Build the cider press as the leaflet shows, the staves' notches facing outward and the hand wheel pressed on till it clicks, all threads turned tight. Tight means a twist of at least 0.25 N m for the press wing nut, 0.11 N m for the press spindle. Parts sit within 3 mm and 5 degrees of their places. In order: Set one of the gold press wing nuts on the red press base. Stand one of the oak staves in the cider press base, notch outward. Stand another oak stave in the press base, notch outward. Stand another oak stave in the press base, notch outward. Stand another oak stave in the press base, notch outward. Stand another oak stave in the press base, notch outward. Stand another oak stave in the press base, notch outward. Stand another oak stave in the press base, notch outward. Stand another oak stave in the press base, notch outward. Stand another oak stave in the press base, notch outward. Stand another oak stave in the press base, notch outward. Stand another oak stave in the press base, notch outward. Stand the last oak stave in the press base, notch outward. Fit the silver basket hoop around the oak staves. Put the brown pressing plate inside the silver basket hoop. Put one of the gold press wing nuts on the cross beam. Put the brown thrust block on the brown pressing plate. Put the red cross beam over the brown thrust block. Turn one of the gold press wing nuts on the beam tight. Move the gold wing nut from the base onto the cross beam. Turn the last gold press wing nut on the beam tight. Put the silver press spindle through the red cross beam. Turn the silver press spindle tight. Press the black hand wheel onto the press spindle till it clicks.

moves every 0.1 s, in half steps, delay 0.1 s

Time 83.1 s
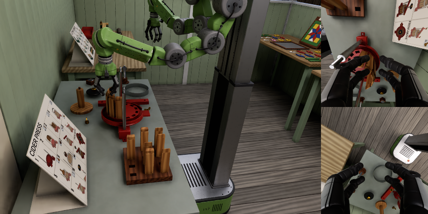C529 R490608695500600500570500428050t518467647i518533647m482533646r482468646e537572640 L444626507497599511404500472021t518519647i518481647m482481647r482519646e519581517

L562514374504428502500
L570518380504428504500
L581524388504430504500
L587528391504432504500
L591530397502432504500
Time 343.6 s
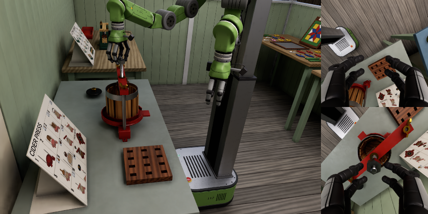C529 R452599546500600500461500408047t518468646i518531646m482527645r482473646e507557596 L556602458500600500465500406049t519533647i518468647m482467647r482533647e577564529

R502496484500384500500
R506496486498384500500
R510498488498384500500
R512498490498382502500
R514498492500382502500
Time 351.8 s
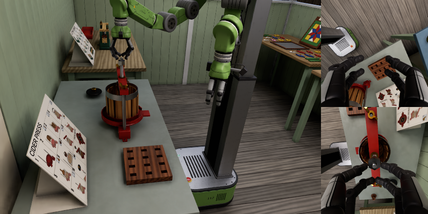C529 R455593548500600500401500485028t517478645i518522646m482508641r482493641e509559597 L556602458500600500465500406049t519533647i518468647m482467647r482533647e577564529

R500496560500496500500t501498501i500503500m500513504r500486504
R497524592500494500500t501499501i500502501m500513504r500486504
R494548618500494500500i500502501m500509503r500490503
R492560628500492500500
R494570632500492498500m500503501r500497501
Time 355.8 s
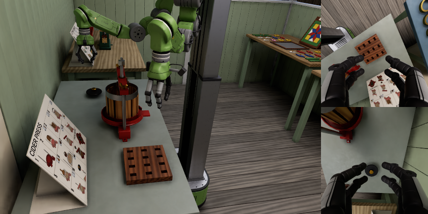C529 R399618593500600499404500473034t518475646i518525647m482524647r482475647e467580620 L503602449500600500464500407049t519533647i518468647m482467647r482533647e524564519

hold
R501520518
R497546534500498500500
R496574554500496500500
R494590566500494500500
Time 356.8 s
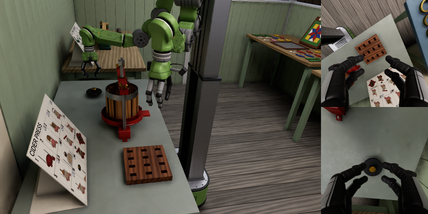C529 R397651616501600500406501467034t518475646i518525647m482524647r482475647e472591629 L503602449500600500464500407049t519533647i518468647m482467647r482533647e524564519

R496582558500494502500
R497558544
R499538530502498502500
R500518516
R502506506500498502500
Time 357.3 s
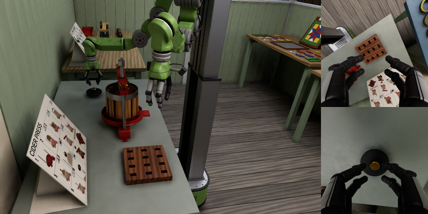C529 R396668627501600500407501463034t518475646i518525647m482524647r482475647e472593634 L503602449500600500464500407049t519533647i518468647m482467647r482533647e524564519

hold
hold
hold
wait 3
R500498500
hold
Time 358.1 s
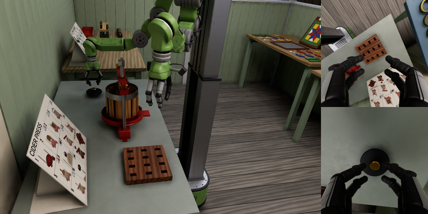C529 R396668628500600500407500463034t518475646i518525647m482524647r482475647e472593634 L503602449500600500464500407049t519533647i518468647m482467647r482533647e524564519

hold
hold
R500528502
R498554502500502500500
R500562502
R500548500
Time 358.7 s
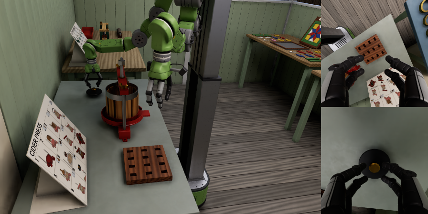C529 R396674628500600500407500463034t518475646i518525647m482524647r482475647e470592634 L503602449500600500464500407049t519533647i518468647m482467647r482533647e524564519

R502530500
hold
R504500502m500501500
hold
Rt500502500i500497500m500497500r500503500
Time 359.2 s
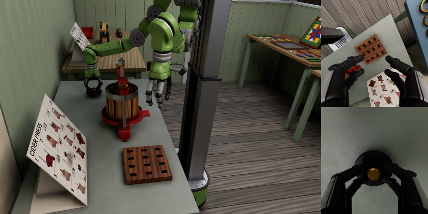C529 R395680627500600500407500463034t518475646i518525647m482524647r482475647e468591634 L503602449500600500464500407049t519533647i518468647m482467647r482533647e524564519

Rt500504500i500495500m500495500r500505500
hold
Rt500504501i500495500m500495500r500505500
Rt500504501i500495500m500495500r500506500
Rt500504500i500495500m500495500
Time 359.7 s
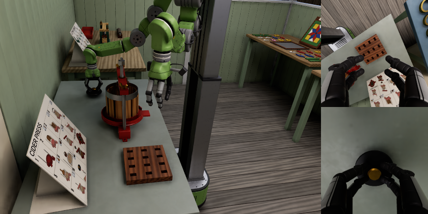C529 R396680627500600500407500464026t518479646i518521647m482520647r482478647e468591634 L503602449500600500464500407049t519533647i518468647m482467647r482533647e524564519

Rt500506500i500495500m500495500r500506500
Rt500506500i500495500m500495500r500507499
Rt500505500i500495500m500495500r500506500
Rt500506500i500495500m500500499r500507500
Rt500501500i500495500m500501500r500506500
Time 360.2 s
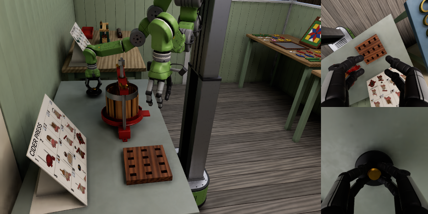C529 R395680627500600500407500464011t518487647i518513647m482514647r482484647e468591634 L503602449500600500464500407049t519533647i518468647m482467647r482533647e524564519

Ri500497500r500501500
Rt500507497i500491496m500488496r500510496
Rt500513494i500483491m500480492r500518492
Rt500517492i500477487m500475488r500524488
Ri500479489m500477489
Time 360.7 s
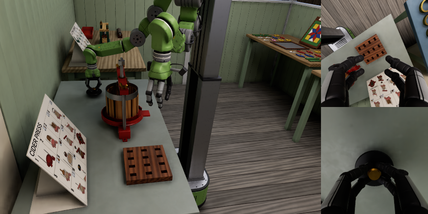C529 R396680627500600500407500464000t519491646i518508645m482512646r482487646e468591634 L503602449500600500464500407049t519533647i518468647m482467647r482533647e524564519

hold
hold
R502478500
R504456496500496500500
R507428476500486502500
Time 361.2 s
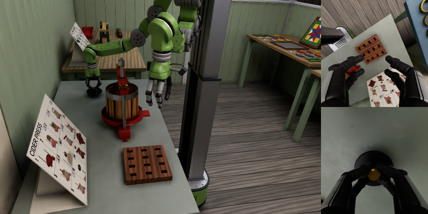C529 R396678627500600500407500463000t519494645i518506645m482511646r482487646e469592634 L503602449500600500464500407049t519533647i518468647m482467647r482533647e524564519

R519412451500474500500
R526398431500464500500
R530392423500458500500
R530392419500456498500
R530390417500454498500
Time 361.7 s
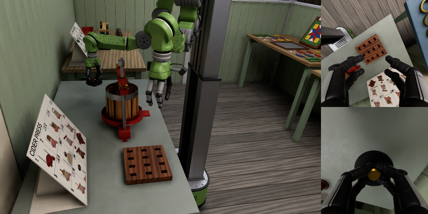C529 R401655613499600500420499440000t519494645i518506645m482511646r482487646e477594630 L503602449500600500464500407049t519533647i518468647m482467647r482533647e524564519

R530388417500454498500
R530388417500454498500
R530388417500456498500
R532390417500456498500
R532388417500454498500
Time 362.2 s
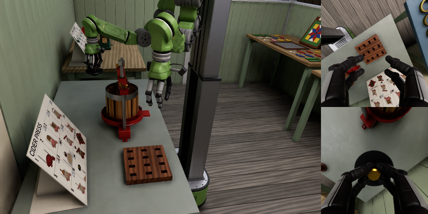C529 R408627592499600500450500414000t519494645i518506645m482511646r482487646e477588623 L503602449500600500464500407049t519533647i518468647m482467647r482533647e524564519

R532388417500454498500
R530386417500456498500
R532388419500456500500
R534388419500454500500
R534390421500456500500
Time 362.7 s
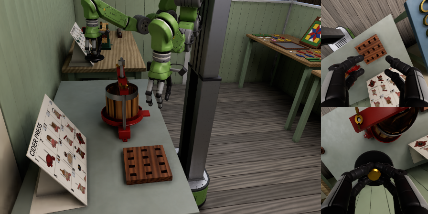C529 R416600570499600501487501401000t519494645i518506645m482511646r482487646e475568613 L503602449500600500464500407049t519533647i518468647m482467647r482533647e524564519

R530398429498460498500
R524410437498466498500
R519432453500474500500
R513454472500482500500
R508478490
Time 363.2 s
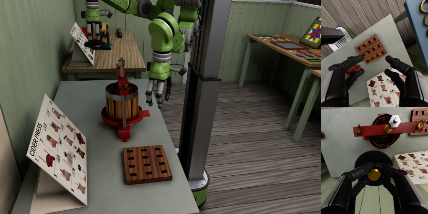C529 R422578554500600501517501402000t519494645i518506645m482511646r482487646e475544604 L503602449500600500464500407049t519533647i518468647m482467647r482533647e524564519

R504490500
R502496504498500500500
hold
R502498502
hold
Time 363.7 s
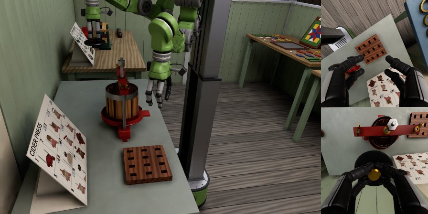C529 R422577553500600500520500402000t519494645i518506645m482511646r482487646e475542603 L503602449500600500464500407049t519533647i518468647m482467647r482533647e524564519

B492504500
B479511500
B464518500
B454522500
B449524501
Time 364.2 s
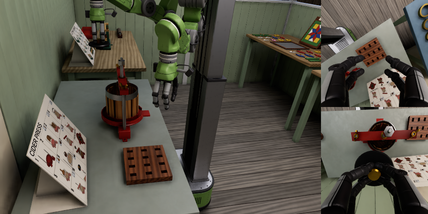C529 R431578551501600500519500402000t519494645i518506645m482511646r482487646e483542601 L512602447501600499464500407049t519533647i518468647m482467647r482533647e532564517

B451524501
B459521500
B471515500
B486507500
hold
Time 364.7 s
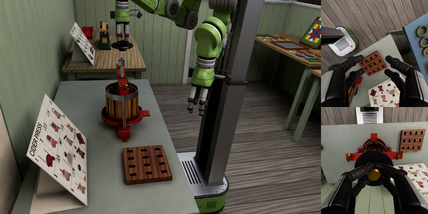C529 R458576543499600500520500402000t519494645i518506645m482511646r482487646e506542594 L539602439499600500465500406049t519533647i518468647m482467647r482533647e556564511

hold
hold
hold
hold
hold
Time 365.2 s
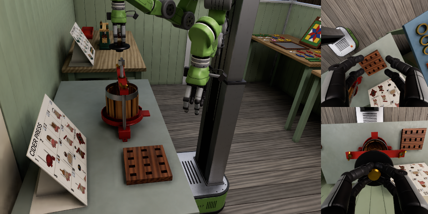C529 R454577545500600500520500402000t519494645i518506645m482511646r482487646e507542594 L535602441500600500464500407049t519533647i518468647m482467647r482533647e557564511

hold
hold
hold
hold
R502510504
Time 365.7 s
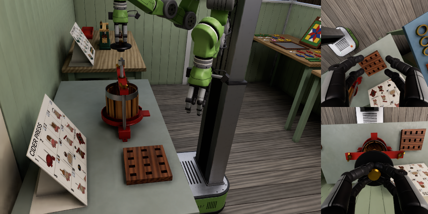C529 R455577544500600500520500402000t519494645i518506645m482511646r482487646e507542594 L536602440500600500465500407049t519533647i518468647m482467647r482533647e557564511

R506524502500498500500
R506528502e500522500
R504520502e500514502
R500510502e500506502
R500504504e500502500
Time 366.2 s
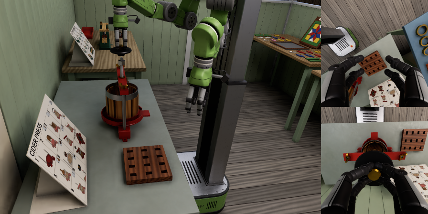C529 R455582544500600500521500402000t519494645i518506645m482511646r482487646e508546594 L536602440500600500465500406049t519533647i518468647m482467647r482533647e557564511

R500498504
hold
hold
L504498502
hold
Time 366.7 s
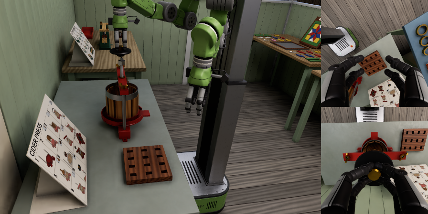C529 R455583544500600500520500402000t519494645i518506645m482511646r482487646e508546594 L536602440500600500464500407049t519533647i518468647m482467647r482533647e557564511

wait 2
R502498502
R504498502500500502500
R508500502
R508500502
R506500502
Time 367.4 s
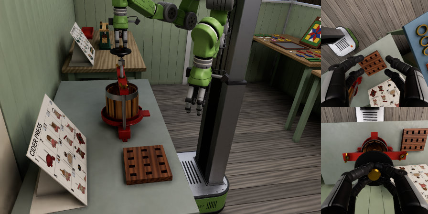C529 R455583544500600500521500402000t519494645i518506645m482511646r482487646e508547594 L536602440500600500464500407049t519533647i518468647m482467647r482533647e557564511

R504500502
R502504504
R502506504
R502506504
R502506502
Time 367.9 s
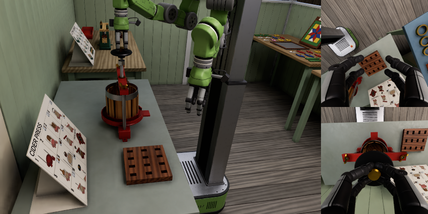C529 R456585544500600500520500402000t519494645i518506645m482511646r482487646e508548594 L536602440500600500465500407049t519533647i518468647m482467647r482533647e557564511

R502506502
R502508504
R502508504
R502508502
R502506502
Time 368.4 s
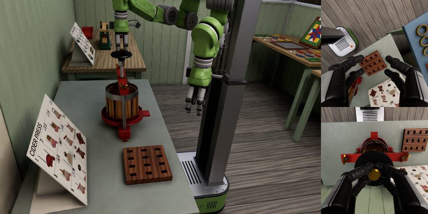C529 R456587544500600500521500402000t519494645i518506645m482511646r482487646e509550594 L536602440500600500465500407049t519533647i518468647m482467647r482533647e557564511

R502506502
R502504504
hold
hold
R502508502500500500500
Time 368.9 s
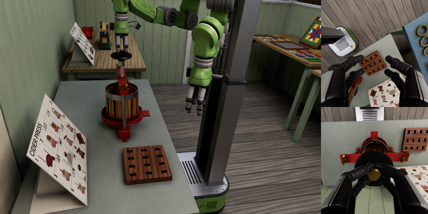C529 R456588544499600500520500402000t519494645i518506645m482511646r482487646e509552594 L536602440500600500465500407049t519533647i518468647m482467647r482533647e557564511

R502512502
R502518504
R502524502
R502528502
R502532502
